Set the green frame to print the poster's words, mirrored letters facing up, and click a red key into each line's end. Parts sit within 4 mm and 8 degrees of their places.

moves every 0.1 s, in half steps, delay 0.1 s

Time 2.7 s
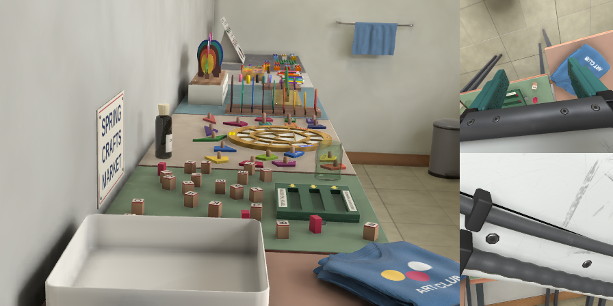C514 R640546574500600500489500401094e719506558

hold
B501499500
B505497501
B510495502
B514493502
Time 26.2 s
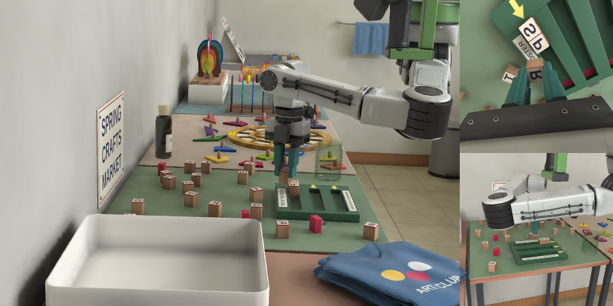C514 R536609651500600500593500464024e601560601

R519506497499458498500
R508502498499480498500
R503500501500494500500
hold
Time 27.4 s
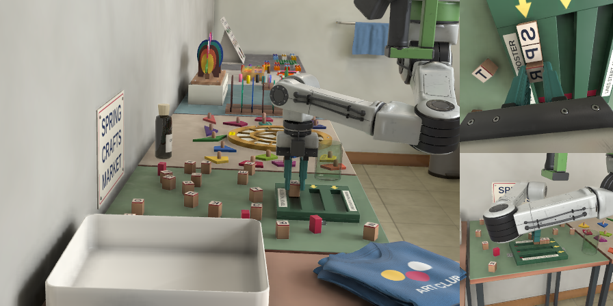C514 R541617650500600500600500497024e607566601

R500512504
hold
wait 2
R502500499500500500511
hold
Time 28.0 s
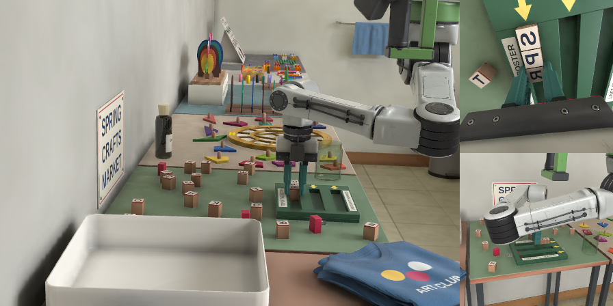C514 R541619651500600500600500498024e607568602

R500500500
hold
hold
hold
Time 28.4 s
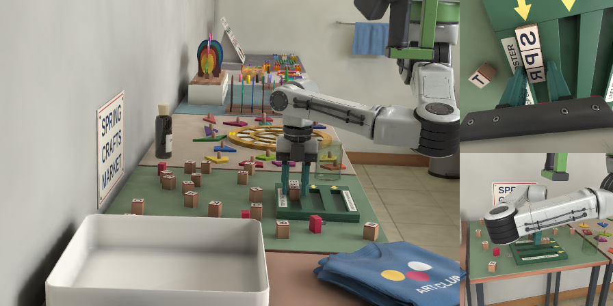C514 R541619651500600500600500498035e607568602

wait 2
R500480500
R500460500
R497458504
R489470506
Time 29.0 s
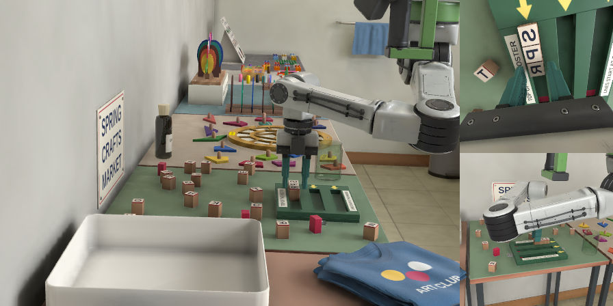C514 R541614651500600500600500498035e606566601

R467482518
R439490530
R413496545e399488527
R394498552500502500500e383486540
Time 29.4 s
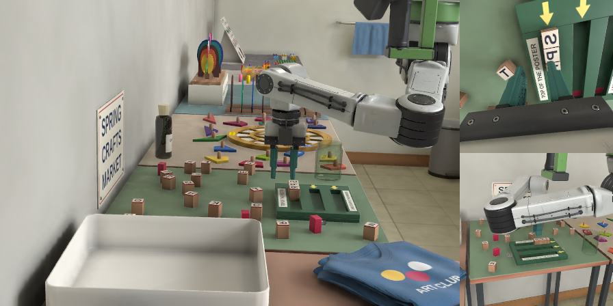C514 R532611656500600500600500498035e597564603

R384500558e382490550
R385502560e388492558
R384506558e395492566
R384510558499502503500e402492571
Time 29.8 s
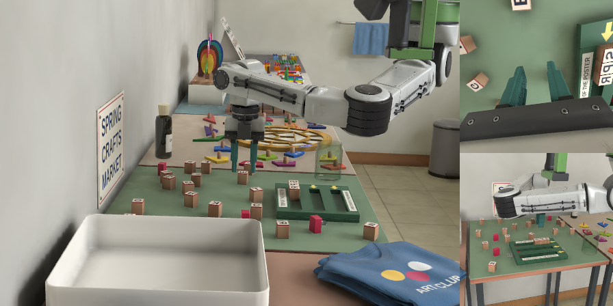C514 R508611668501600500600499497035e573561613

R389514555e411494575
R399514550e423494573
R424512536
R452508524501502502500
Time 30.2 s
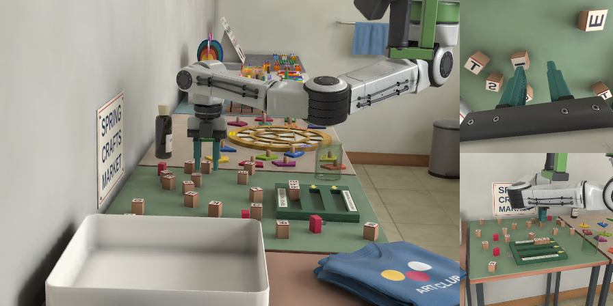C514 R485613679501600500600499496035e553559628

R478504510
hold
hold
hold
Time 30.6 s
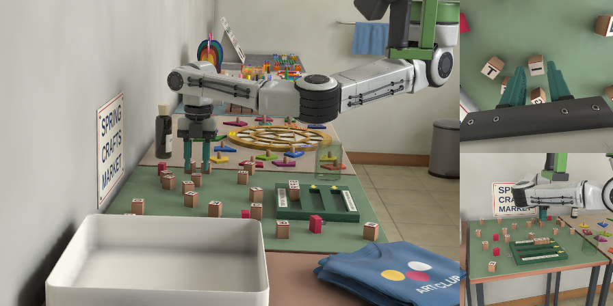C514 R481614681500600500600500495035e549559634

R500514500
R500530500
R500532500
R502524499
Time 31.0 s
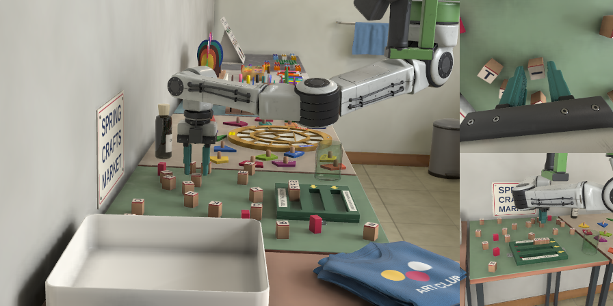C514 R481618681500600500600500495035e549561634

R503514501
hold
R500498500
R499498498500500500465
hold
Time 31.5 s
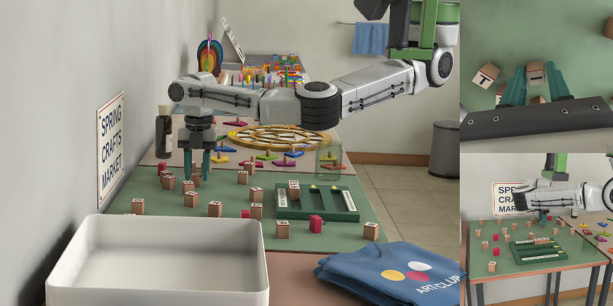C514 R481621681500600500600500495035e549563634

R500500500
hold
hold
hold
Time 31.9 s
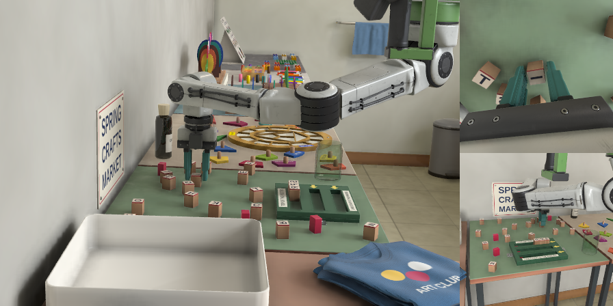C514 R481621681500600500600500495029e549563634

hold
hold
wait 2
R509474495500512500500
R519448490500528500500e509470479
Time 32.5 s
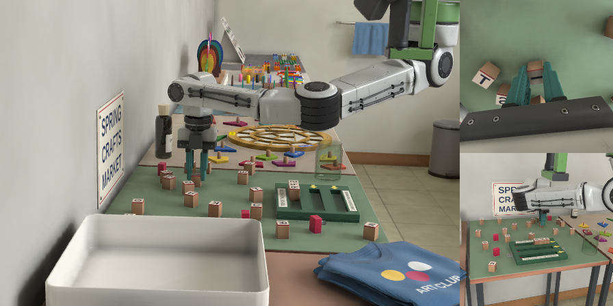C514 R481621681500600500600500494024e549563634

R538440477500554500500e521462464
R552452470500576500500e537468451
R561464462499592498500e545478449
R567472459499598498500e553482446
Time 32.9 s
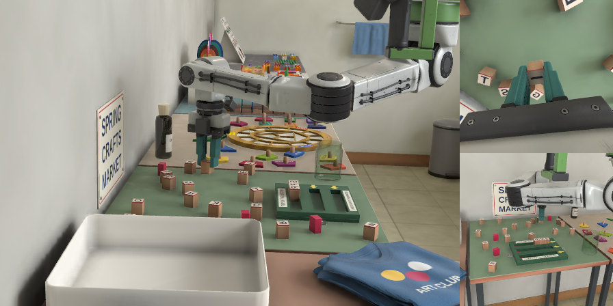C514 R490610675499600500588501452025e554557627

R569482459499602498500e557488449
R568490457499602498500e559494453
R567494459501602497500
R567498459502602499500
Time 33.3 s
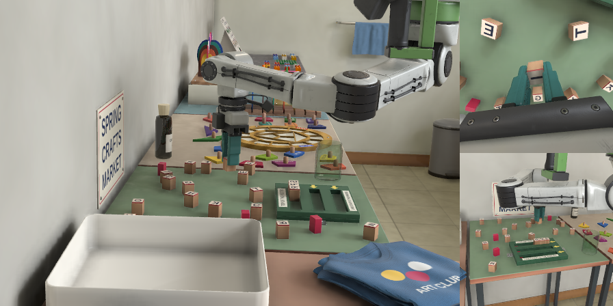C514 R504606667500600500532500405024e566554616

R567500459500602500500
R569500459500602500500
R567500459499602498500
R566502458499602498500e572510470
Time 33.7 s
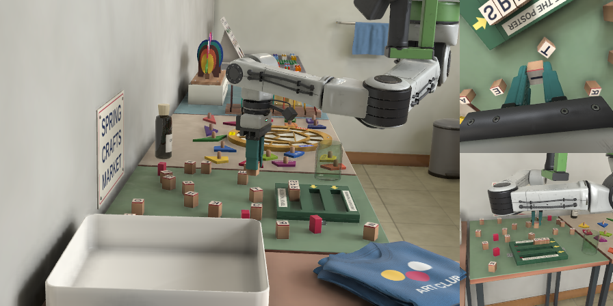C514 R518606658500600500459500409024e581555607

R566504458500602500500e578506472
R567508459500600500500
R563510461499596498500
R558514464499588498500e570482483
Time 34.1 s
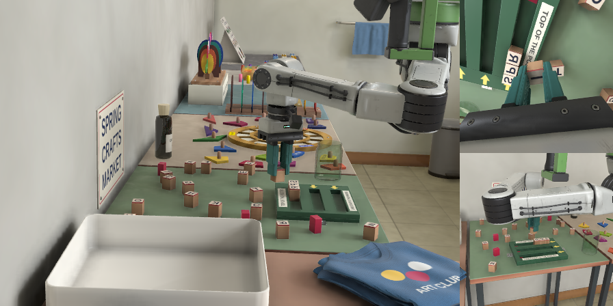C514 R532608649500600500408500460024e597556601

R543510475500566500500e555480488
R528506485500542500500e535486493
R512504493500522500500
R505502497
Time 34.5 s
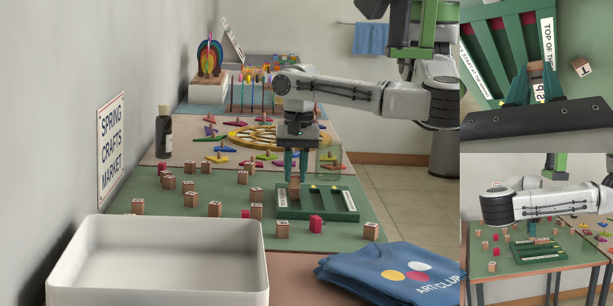C514 R541610645500600500400500501024e609553599

hold
hold
hold
R500516500
R500532500
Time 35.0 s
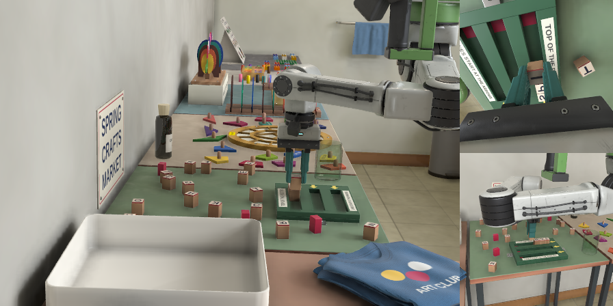C514 R541610644500600500400500503024e610553598

R500536500
R500530500
R499522503
R500516504
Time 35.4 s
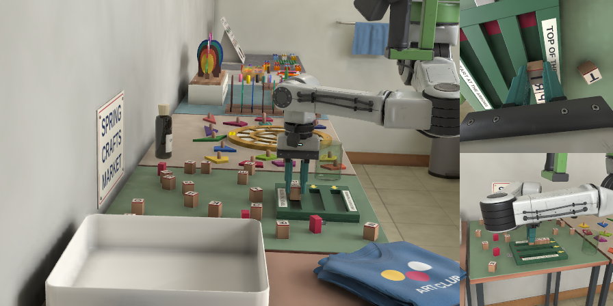C514 R541617644500600500400500503024e610557599

R500510504
hold
hold
R500500500500500500511
hold
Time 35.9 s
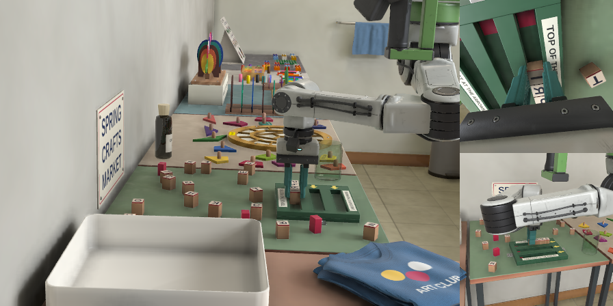C514 R541619645500600500400500503024e610559599

hold
hold
hold
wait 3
R500478500
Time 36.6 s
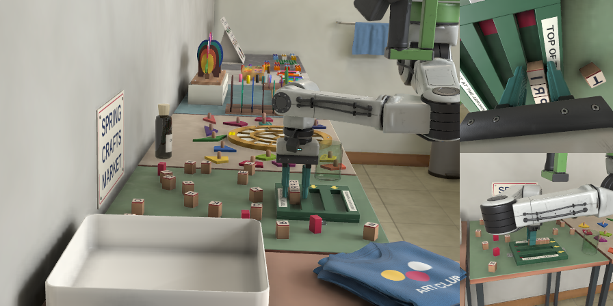C514 R541619645500600500400500503035e610559599

R500460500500500500495
R497460504
R491470509
R474480528500504500500
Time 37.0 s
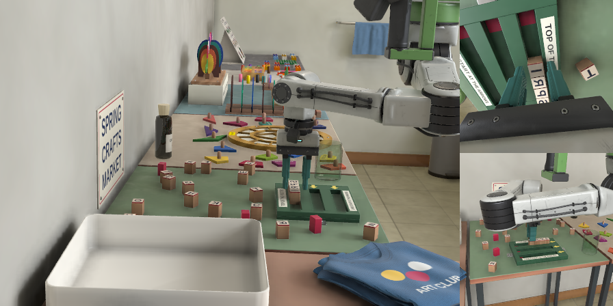C514 R540613645500600500400500503035e609556599

R452490546500506500500e429510516
R432496568500508500500e399512527
R417500581500510500500e379506540
R410500590500512500500e374498549
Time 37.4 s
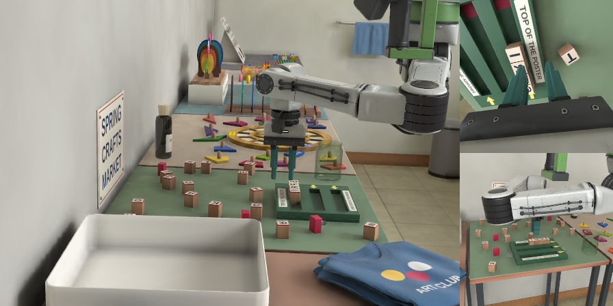C514 R531610654500600500400500506030e595556602

R410500590500512500500e379494558
R410500590500510500500
R410500590501510502500
R410500590501512502500
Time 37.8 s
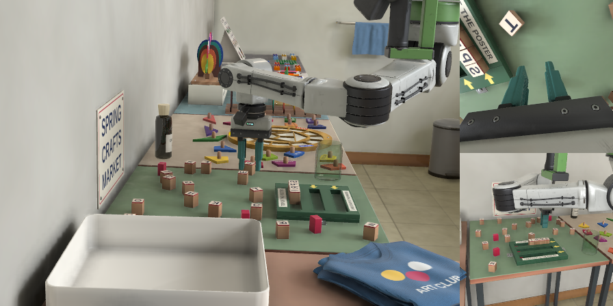C514 R512610673501600500401501515030e569556614

R410500590501512502500
R408506590499512503500e415494591
R410510590499510503500e422492596
R414512585501510502500e432496598
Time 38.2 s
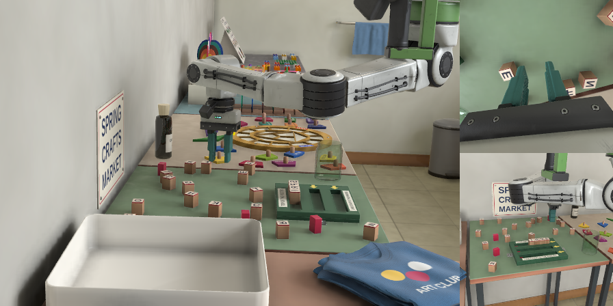C514 R493611692501600500403501523030e549555632

R421514577501510502500e446498593
R441512555501508502500
R463508533
R483504514
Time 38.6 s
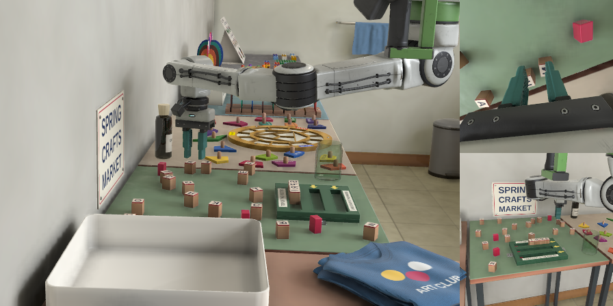C514 R477614708501600500405501530030e537554651

hold
hold
hold
R500514500
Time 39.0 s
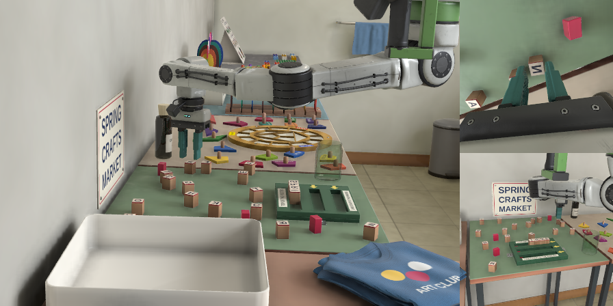C514 R475614710500600500405500530030e536555654

R500528500
R500532500
R500524500498502501470
R500514500
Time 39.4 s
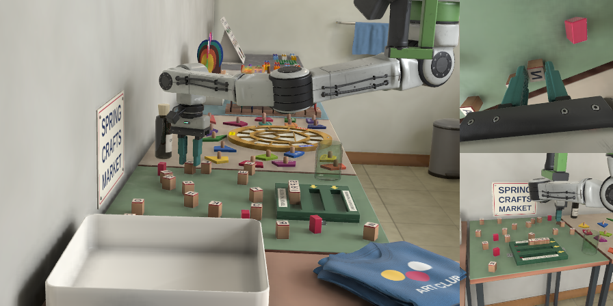C514 R474620710500600500405500530030e536557655

R500506500500500500500
hold
hold
hold
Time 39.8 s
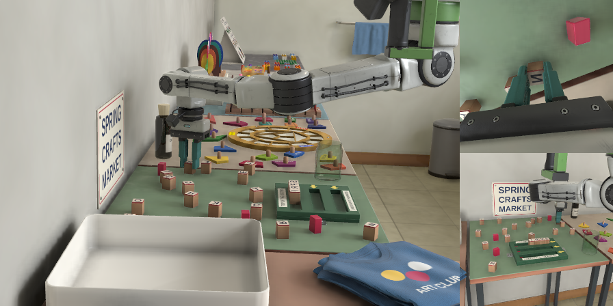C514 R474621710500600500405500531024e536558655

hold
hold
R500472500
R502448499
R511442487500498500500
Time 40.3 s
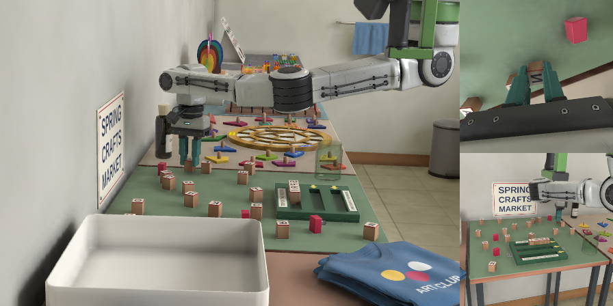C514 R474617710500600500405500530024e536558655

R525452475e512472464
R546462450499494498500
R564472429499492498500
R577482415502490499500
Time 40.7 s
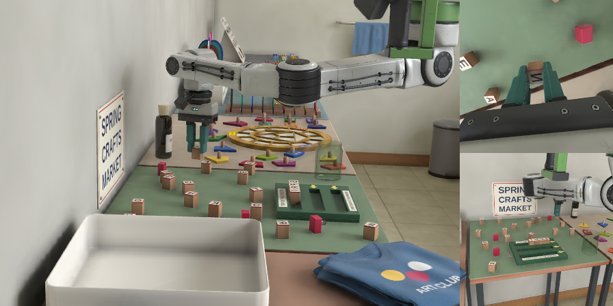C514 R481608702500600500404500527024e539552647

R583488410502490499500e575502398
R586496406499490498500e580500404
R586500406499490498500e585504413
R586500406499488498500e594508417
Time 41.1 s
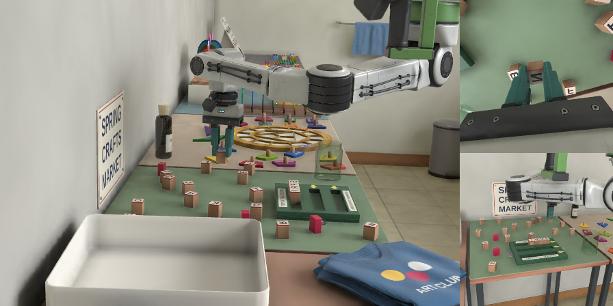C514 R499606683499600500402500521024e554552626

R586500406501488497500e599512426
R586500406501490497500e605522434
R586502406500490500500e614518438
R586506406500490500500
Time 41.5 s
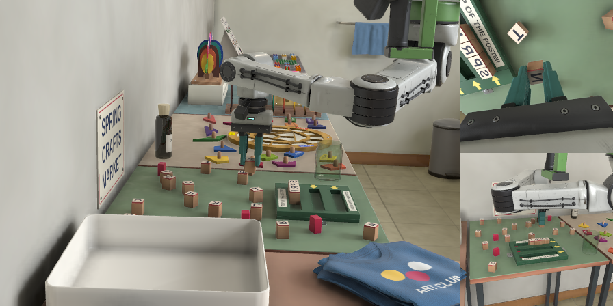C514 R517606664500600500401500513024e575555610

R585510409499490498500
R581512413499490498500
R573512420500490500500
R554510439
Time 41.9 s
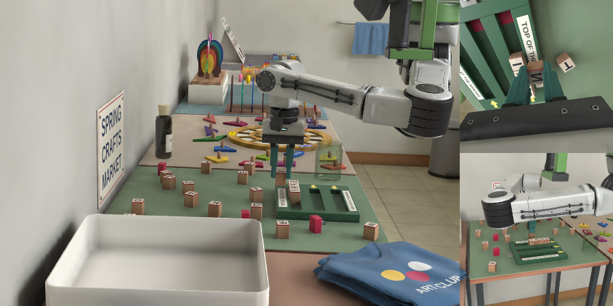C514 R534608645500600500400500505024e600558601

R535508463499496498500
R517504484
hold
R500500500
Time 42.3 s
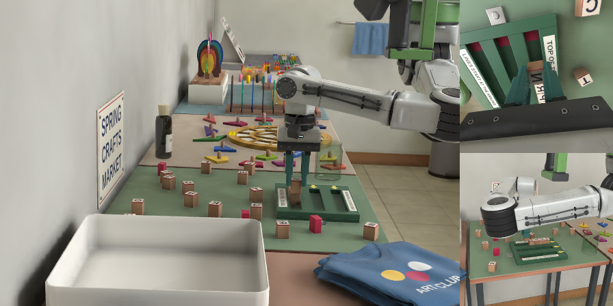C514 R541610638500600500400500503024e613559599

hold
hold
R500516500
R500532500
R500536500
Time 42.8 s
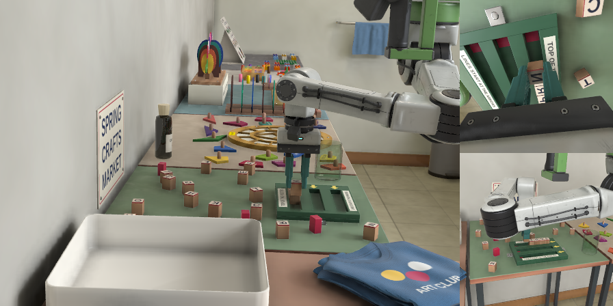C514 R541612638500600500400500503024e613560599

R501530502e504510503
R499524503
R500518504
hold
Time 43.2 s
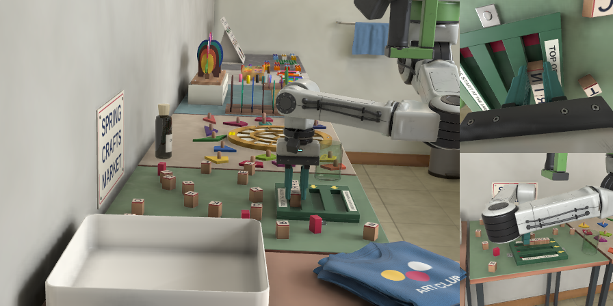C514 R541618638500600500400500503024e613563600

hold
R501504502500500500511
hold
hold
hold
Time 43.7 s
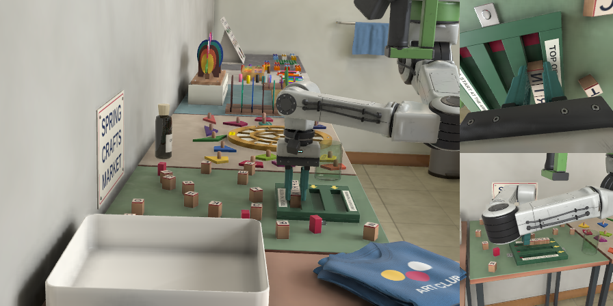C514 R541619639500600500400500502028e614564600

hold
hold
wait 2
R500478500
R498460501
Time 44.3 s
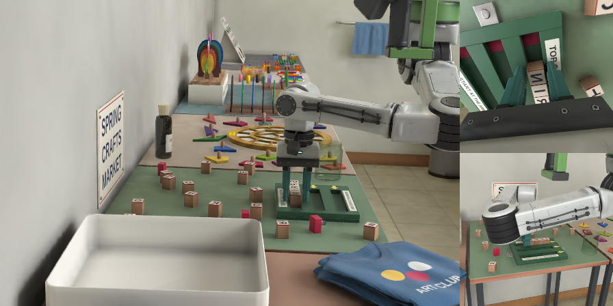C514 R541619639500600500400500502035e614564600

R496458502
R488470504500498500500
R464482513500494500500
R435490523502490499500
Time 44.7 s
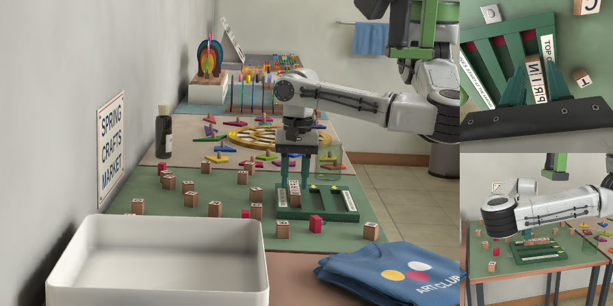C514 R539611639500600500400500501035e612560599

R407496534500486500500e398496521
R389498542500482500500e382490530
R379500545500480500500e379492540
R376502544498478501500e382494550
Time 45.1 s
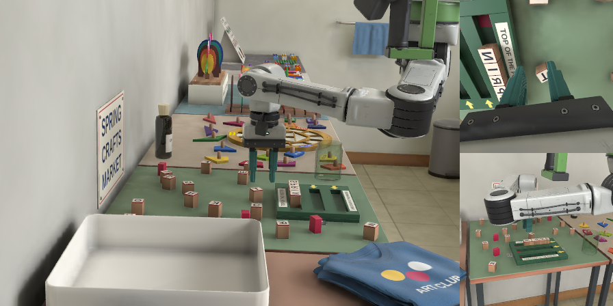C514 R518610647501600500400501490035e592559603

R376506544499480503500e390494557
R376510544499480503500
R382512543499480503500
R394514539501482502500
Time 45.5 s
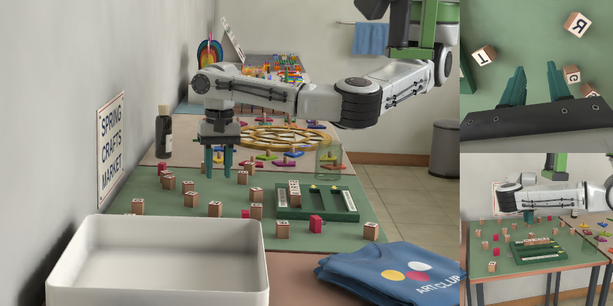C514 R492612656501600500403501475035e567558615

R421512527501488502500
R449508516498492501500
R474504507
hold
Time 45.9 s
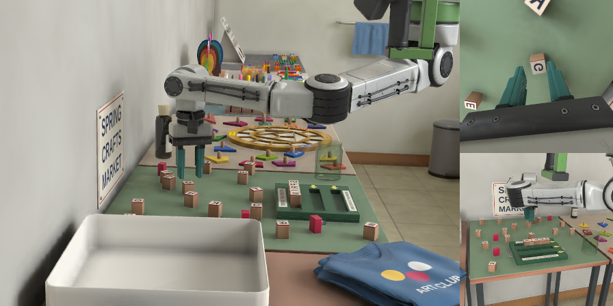C514 R477614661501600500405501467035e553558628

hold
hold
R502514499
R502528499e505508497
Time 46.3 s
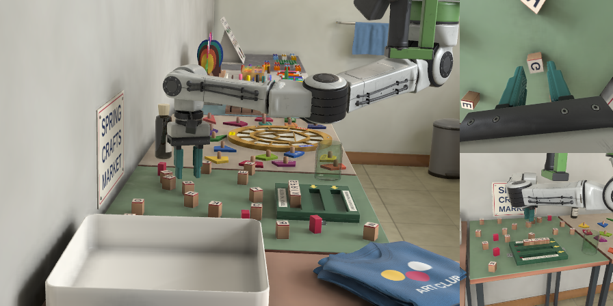C514 R477615661500600500405500467035e552558629

R500532500
R500524500500500500465
R501514502
R500506500
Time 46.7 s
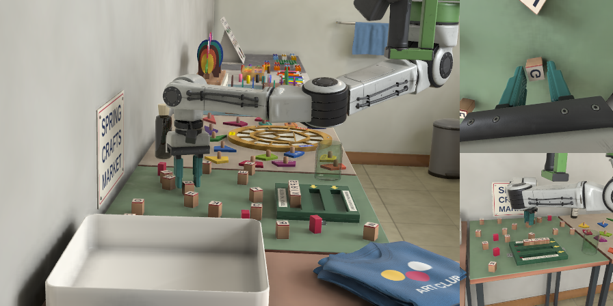C514 R477621661500600500405500467035e553560629

hold
hold
hold
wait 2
R512474496501486502500
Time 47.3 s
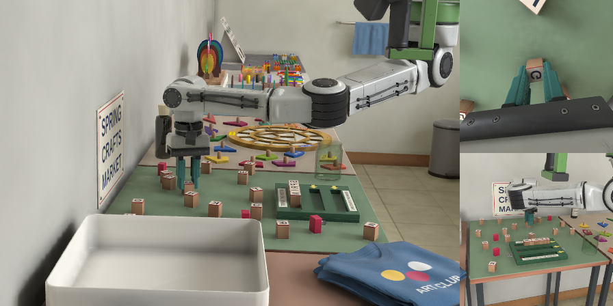C514 R477621661500600500405500467024e553561629

R524448489501470502500
R545440478500446500500
R562452471499424498500e548490454
R574462465500406500500e560494447
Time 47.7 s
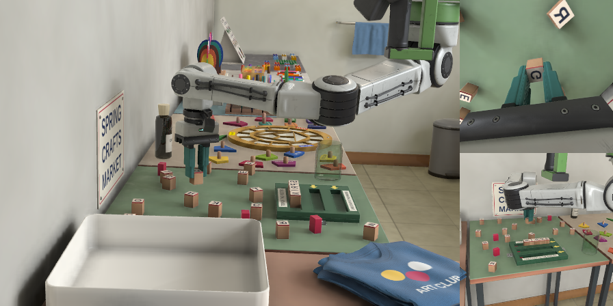C514 R484612658499600500419499441024e557558624

R580472464502400499500e567502448
R584484462502398499500e570514453
R582490463501396497500e572516457
R582496463501396497500e575500457
